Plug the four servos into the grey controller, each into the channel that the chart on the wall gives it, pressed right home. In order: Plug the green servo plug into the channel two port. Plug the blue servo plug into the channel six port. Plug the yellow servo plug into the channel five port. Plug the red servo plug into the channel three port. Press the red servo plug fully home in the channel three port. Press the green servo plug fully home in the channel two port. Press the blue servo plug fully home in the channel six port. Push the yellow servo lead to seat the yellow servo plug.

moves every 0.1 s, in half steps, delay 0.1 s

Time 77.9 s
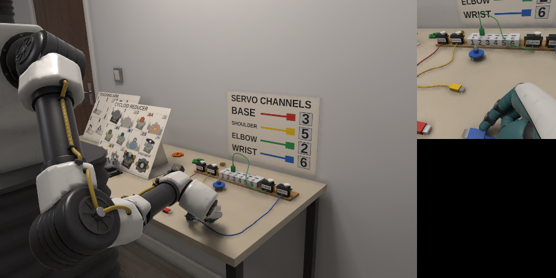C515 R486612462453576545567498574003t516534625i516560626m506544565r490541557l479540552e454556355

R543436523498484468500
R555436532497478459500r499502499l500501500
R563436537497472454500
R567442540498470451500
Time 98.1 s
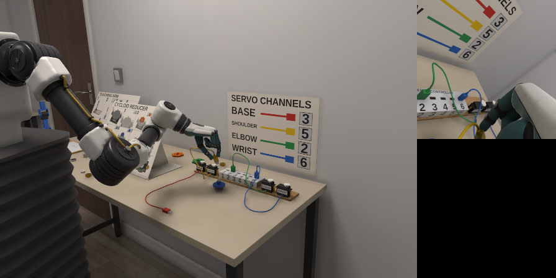C515 R505585518531595498595469502003t515535624i517560625m506545563r490543556l478542551e441561444

R556486523550534501500
R555494520550534501500
R557500519552534502500
R556510513550534501500
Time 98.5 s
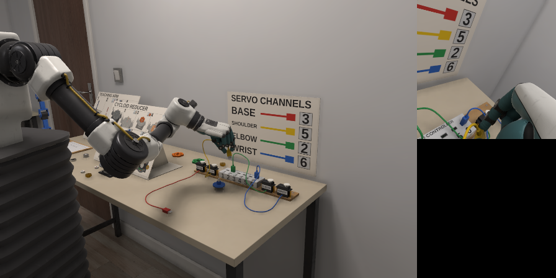C515 R517584523533591524591475468002t515535624i517560625m506545563r490543556l478542551e444560448

R555520510550534501500
R551538506546532503500
R545550504540528501500
R532556502528520499500
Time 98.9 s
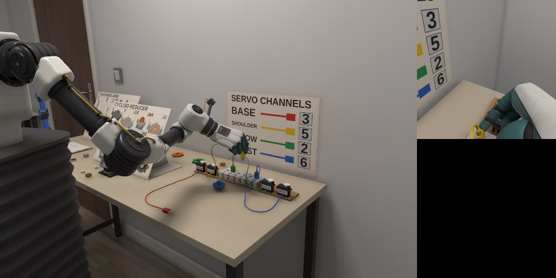C515 R528588526539581544582491443002t515535624i517560625m506545563r490543556l478542551e444561452

R517556501518514499500t502517494i502483494
R506546499
R501532498503502500500
R498516499
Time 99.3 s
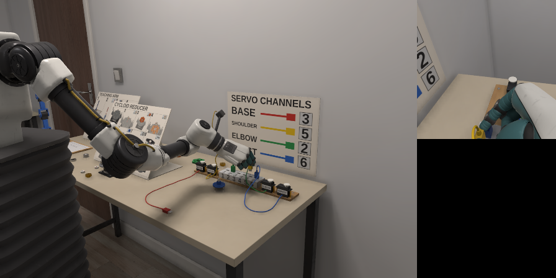C515 R533601526545574550575500434002t515535624i516560626m506545563r490543556l478542551e440566458

hold
hold
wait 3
R496494499
hold
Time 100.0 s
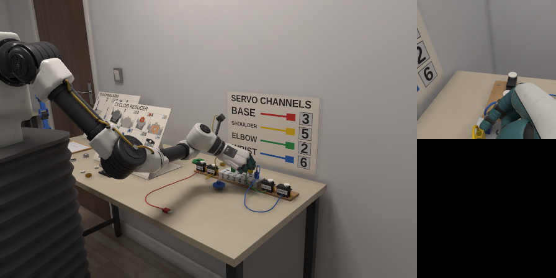C515 R533602526545574551575500434002t515535624i516560626m506545563r490543556l478542551e439566458

hold
hold
R500500497499504504500
R500504497499508507500
R500506500
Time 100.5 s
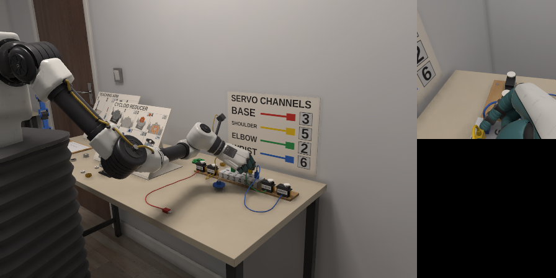C515 R533603526544575550574501433002t515535624i516560626m506545563r490543556l478542551e440566458

R500504500
R498504499
R498502499
R496504499
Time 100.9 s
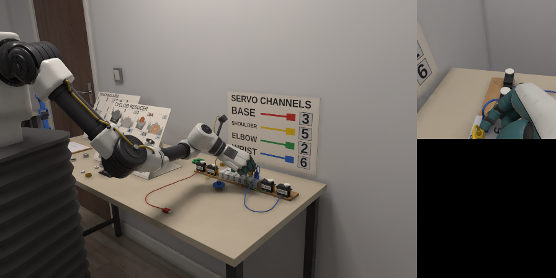C515 R534604526544575549573502431002t515535624i516560625m506545563r490543556l478542551e439566460

R497504500498500499500
R497504500
hold
hold
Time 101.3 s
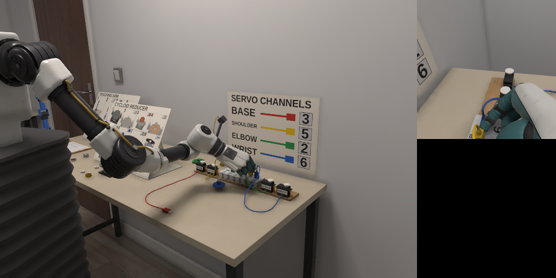C515 R533605526545575549573501431002t516535624i516560625m506545563r490543556l478542551e439566460

R497504500498502499500t502525490i503476490
R496506502495502496500t503527488i504473488
R498508503t503528488
R499510502495500496500i498474487
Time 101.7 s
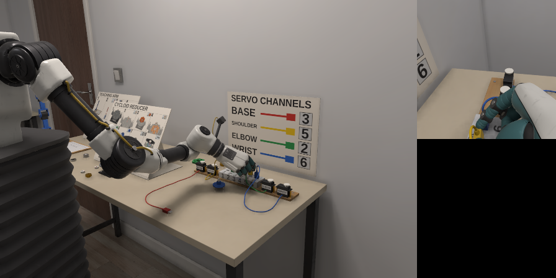C515 R533605526547575547572499431002t515536624i519560626m506545563r490543556l478542551e438567462

R497512500i502473487
R497514500496502499500
hold
R497512500
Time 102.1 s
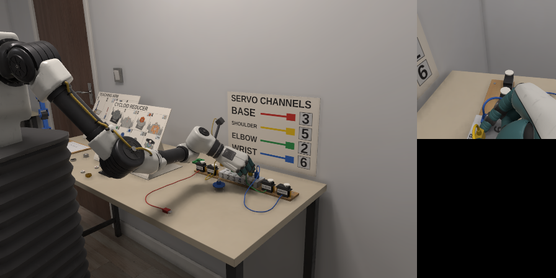C515 R533605526548575545572496431002t516535624i516560625m506545563r490543556l478542551e437568463

hold
hold
R497514500500498503500t503532485i506470485
R497516500t503533484i506469484
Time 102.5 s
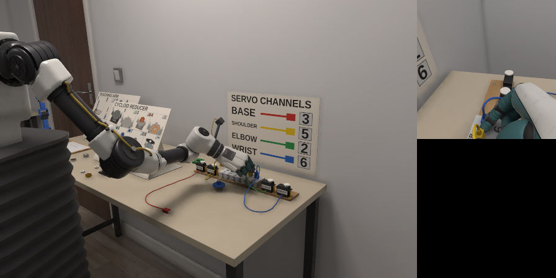C515 R533606526548575546572496431002t516535624i516560625m506545563r490543556l478542551e437568463

R497518500499498502500
R497520500497500500500
R497520500497500500500
hold
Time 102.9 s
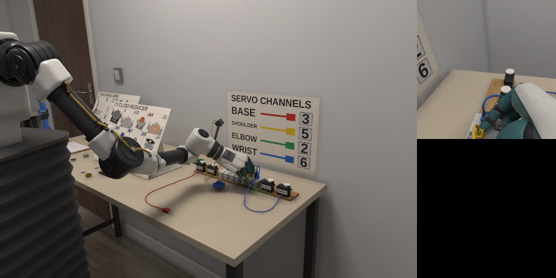C515 R533607526549575546573494432002t516536624i517560625m506545563r490543556l478542551e437568463

hold
R501512498504500508500
R502512497509500512500
hold
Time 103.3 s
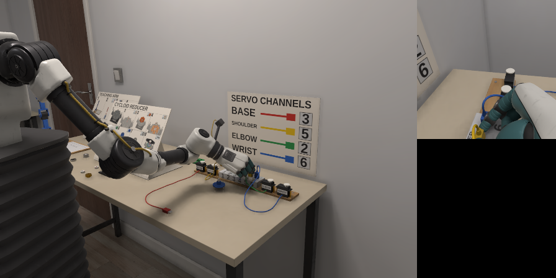C515 R533607526546574548573499432002t516535624i517559625m506545563r490543556l478542551e438567462

R501512498501502506500i505469484
R500502500t502525489i503476489m500500502r500499502l500499501
R499496502t500509497i500491497m500499503r500498506l501499503
R499494502t499497500i499502500m500499509r500499506l501498508
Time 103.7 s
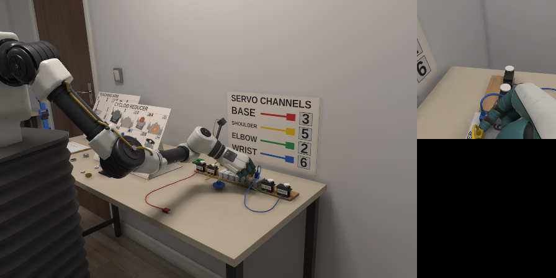C515 R533607526545575548572501431002t516535624i519559625m506545564r490542558l478541552e438567462

Rt499495500i497504500r500498508l501498505
Ri498504500m500500505r500499505l500499503
R496494499t500497500i498504500m500500502l500500502
R489488491t500499500i498504500m500500502r500500502
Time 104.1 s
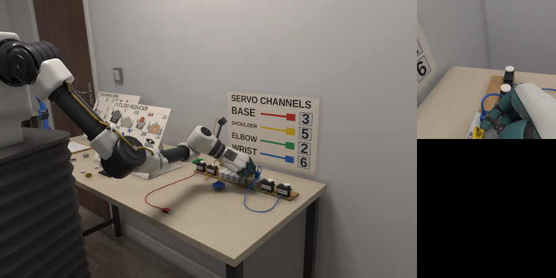C515 R533606526545575548573501431008t515530624i515562625m506544572r490540565l478539557e438567462

R482480481r500500501
R472472468t500501500m500500502l500500501
R462468461500498500500i500499500
R459468471491490495500
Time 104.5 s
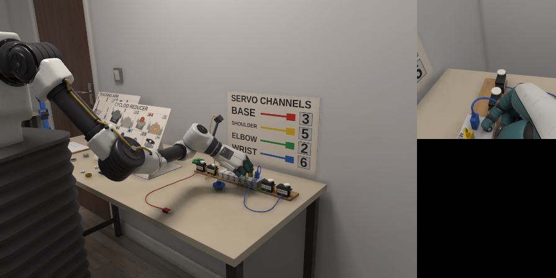C515 R528602520545575548573501431009t515530624i515565625m507544574r490540566l478539559e439565450

R459470488480482490500t500496500i500502500
R452468500470474487500t500496500
R439466501459466484500
R430466496456464481500
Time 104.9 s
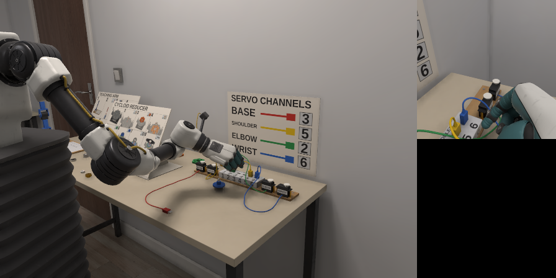C515 R518596518544581540583481447013t515527624i515566625m507544574r490540566l478539559e438563441

R423470491453462482500
R421476487452464483500
R419482483452466483500
R418488479453466486500
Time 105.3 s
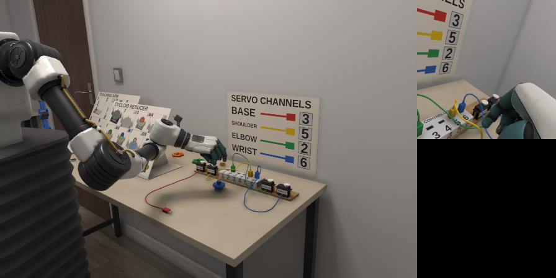C515 R504591516545586525589460476013t515527624i515566625m507544574r490540566l478539559e435563434

R418494472451466488500
R420502466447468490500
R424508461446470491500
R429516458446472494500
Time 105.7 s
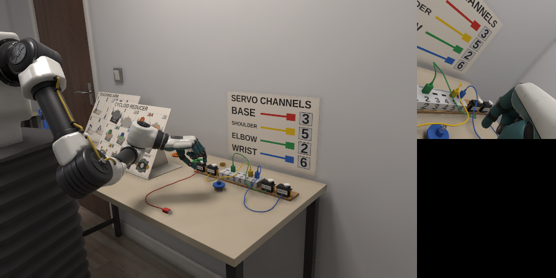C515 R487591508549587503586451515013t515527624i515566625m507544574r490540566l478539559e426564425

R433524453447472497500
R437530451444472500500
R441534449444474500500
R445540450443474501500
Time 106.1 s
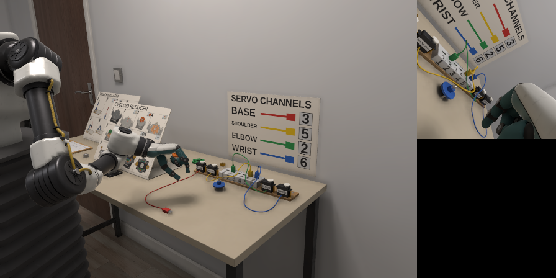C515 R472597496553582477577465553013t515527624i515566625m507544574r490540566l478539559e409565416

R450544451444474504500
R457540454451476505500
R463536459458480505500
R473530469468484505500
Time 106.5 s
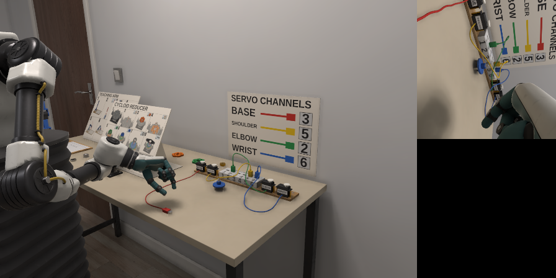C515 R463605485556572458567490574013t515527624i515566625m507544574r490540566l478539559e396565412

R482520481478488506500
R489510491488494503500
hold
hold
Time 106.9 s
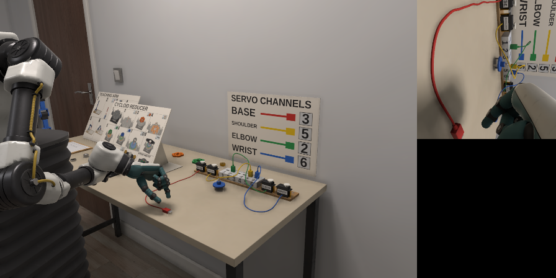C515 R460609482557568454563500578013t515527624i515566625m507544574r490540566l478539559e393564411

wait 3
R500498503
hold
R499500504
hold
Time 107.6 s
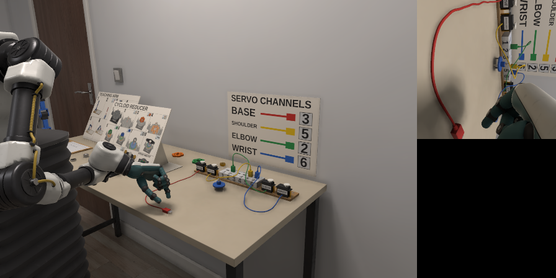C515 R460609482557568454563500578013t515527624i515566625m507544574r490540566l478539559e393565411

hold
R499512502500498500500
R499526502
R499534502
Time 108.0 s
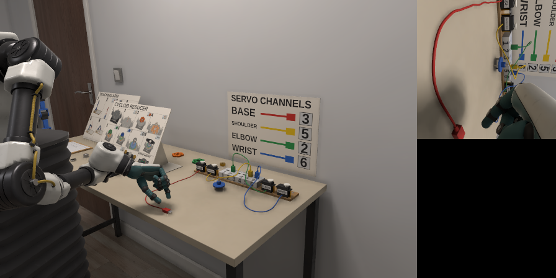C515 R460611482557568454563500578013t515527624i515566625m507544574r490540566l478539559e392565411

R498530503
R498524503
R498516503
R499508502
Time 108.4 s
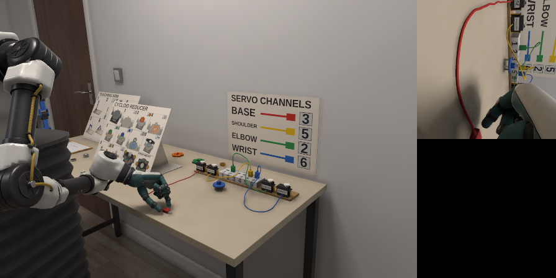C515 R460617482557568454563500578013t515527624i515566625m507544574r490540566l478539559e390566413

hold
hold
Rt500505500i500496500
hold
Rt500505500i500496500
